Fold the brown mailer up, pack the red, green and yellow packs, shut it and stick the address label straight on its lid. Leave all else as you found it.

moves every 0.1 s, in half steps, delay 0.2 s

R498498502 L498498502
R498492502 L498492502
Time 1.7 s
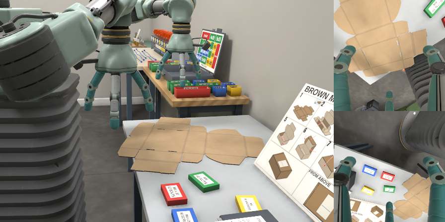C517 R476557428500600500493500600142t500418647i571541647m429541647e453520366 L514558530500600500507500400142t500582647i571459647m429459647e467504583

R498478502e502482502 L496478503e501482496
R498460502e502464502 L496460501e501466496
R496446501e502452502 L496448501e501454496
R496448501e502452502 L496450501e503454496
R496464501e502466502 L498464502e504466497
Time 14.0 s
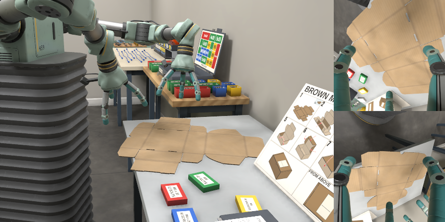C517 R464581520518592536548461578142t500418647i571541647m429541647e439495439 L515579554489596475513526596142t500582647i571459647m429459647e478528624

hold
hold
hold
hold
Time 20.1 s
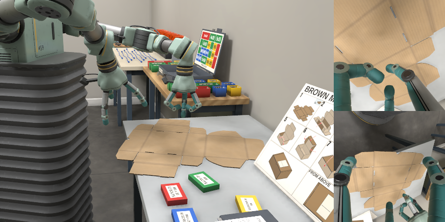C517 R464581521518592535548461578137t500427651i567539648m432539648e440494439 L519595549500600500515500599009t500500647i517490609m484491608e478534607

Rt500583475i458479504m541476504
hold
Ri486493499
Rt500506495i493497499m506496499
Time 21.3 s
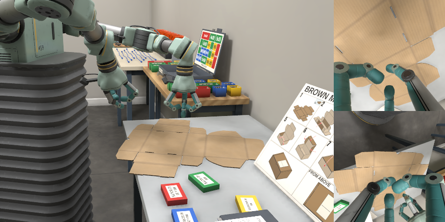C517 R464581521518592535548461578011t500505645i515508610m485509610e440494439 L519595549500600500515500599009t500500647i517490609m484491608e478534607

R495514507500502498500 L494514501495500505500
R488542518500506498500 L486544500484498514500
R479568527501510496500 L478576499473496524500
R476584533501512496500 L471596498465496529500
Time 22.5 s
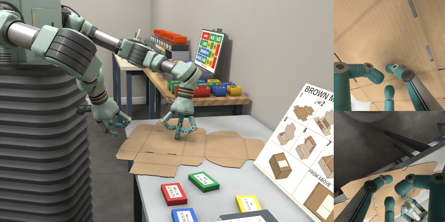C517 R458612530527590534557456570010t500500647i517510608m484510608e446531446 L514617548483596479511523597011t500498645i517490609m484491608e473550608

R498526500 L487544512
hold
hold
Lt500515512
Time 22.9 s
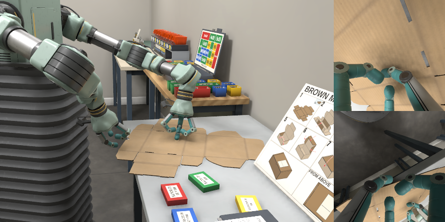C517 R458619531528590534558456568010t500500647i517510608m484510608e445538447 L514620550484596478511524597018t500487637i517490609m484491608e472552610

Lt500517513
Lt500519514
Lt500520514
Lt500522515
Lt500525515
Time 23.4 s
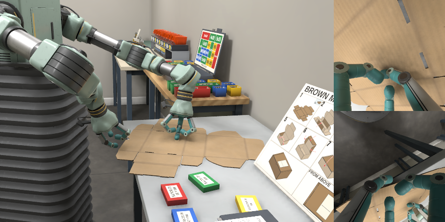C517 R458619531528590534558456568010t500500647i517510608m484510608e445538447 L514620550484596478511524596019t500486637i517490609m484491608e472552610

R501498496
Lt500527516
Lt500529516
Lt500530516
Lt500533517
Lt500534517
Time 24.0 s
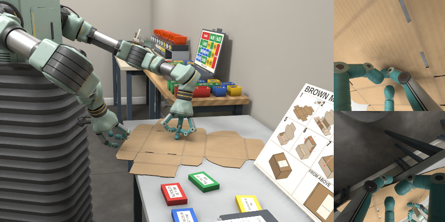C517 R458619530528590534558456568010t500500647i517510608m484510608e445538447 L514620550484596477511525596017t500488639i517490609m484491608e472552610

Lt500536517
R502502500 Lt500538517
R506516497 Lt500540517
R509530495e499512504 Lt500541517
R521528491 Lt500544517
R531518492 Lt500542517
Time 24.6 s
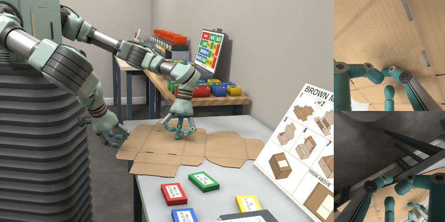C517 R458620530528590534558456568010t500500647i517510608m484510608e444539447 L514619549484596477511525596015t500491640i517490609m484491608e472552610

R541506492 Lt500542516
R541498492 Lt500543516
R530482496
R518466498500500498500 Lt500543516
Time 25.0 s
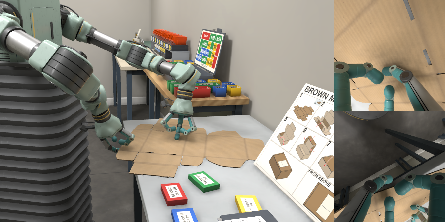C517 R463624529528590534558456568010t500500647i517510608m484510608e445537447 L514619549485596476511525596014t500493641i517490609m484491608e472552610

R510450499501492490500t500501500
R512442500499482480500 Lt500543516
R518440502500474472500t500503499
R525442505499470466500t500504498
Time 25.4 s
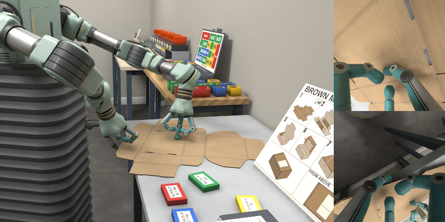C517 R465619528529589534556455569011t500497648i517510608m484510608e445533446 L514619549485596476511525596014t500493641i517490609m484491608e472552610

R531446506499468466500t500505498
R540448509499468466500
R548452510498468472500t500506497e506458497
R558458510497470478500e515448508
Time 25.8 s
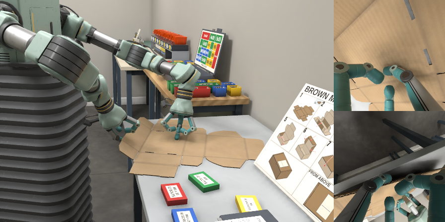C517 R469611529538583540537447576012t500497648i517510608m484510608e444530443 L514619549485596476511525596013t500494642i517490609m484491608e472552610

R566466511497478492500t500508496e529428524
R572474511495486505500e540414541
R575484504496492517500t500506496e544406559
R577494500495496521500e545412569
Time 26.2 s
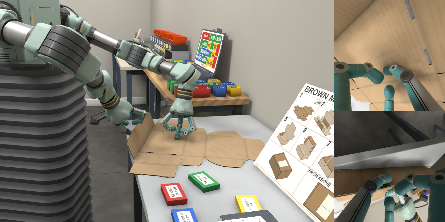C517 R477605530540580545520445581010t500500647i517510608m484510608e447521445 L514619549485596476511525596013t500494642i517490609m484491608e472552610

R568502497496498519500t500503498e539428565
R559506500496498515500e532450560
R547510502498498512500t500500501e528458559
R535510503497498510500t500499501e523474549
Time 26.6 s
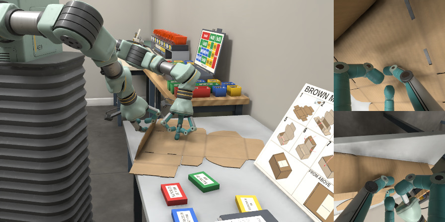C517 R487605531530585543523449583013t500504644i517510608m484510608e453509455 L514619548485596476511526596013t500494642i517490609m484491608e472552610

R497498506500498502500t500498501e497514492
R456484506503498492500t500498501e473544445
R423482494503492494500e459540423
R408490478498486502500t500497502e461524433
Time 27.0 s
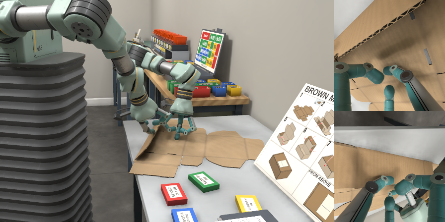C517 R489606532526586543523451584012t500503645i517510608m484510608e454509456 L514619549484596476512526596013t500494642i517490609m484491608e472552610

R416500457491482507500e464508444
R423510440485482508500t500497502e460514445
R443516421480484505500e453518438
R458518409480486503500t500499500e444524431
